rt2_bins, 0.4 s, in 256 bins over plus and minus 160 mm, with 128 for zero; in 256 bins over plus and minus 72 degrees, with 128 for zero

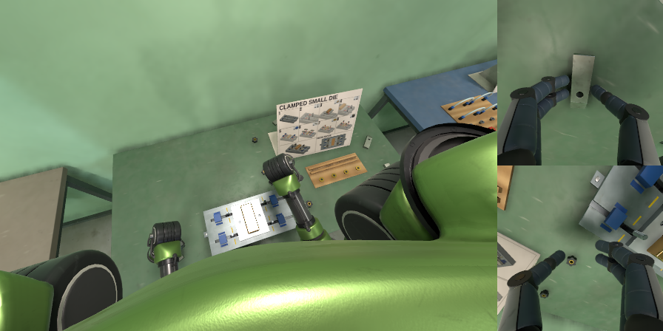R 338 -217 129, 0 0 -100, -64 77 0, 44, tips 0 -31 145, 12 31 146, -12 30 147. L 172 289 22, 0 0 -100, -48 88 0, 31, tips 0 24 144, 12 -24 146, -12 -24 146. Base. Camera 90 -16 856, 42 -11 -90, -25 -97 0

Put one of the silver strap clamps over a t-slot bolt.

0 128 128 128 128 128 128 164 128 128 128 128 128 128 128 128 128 128 127 127 128 128 128 196 128 124 128 128 132 128 128 133 128 128 128 128
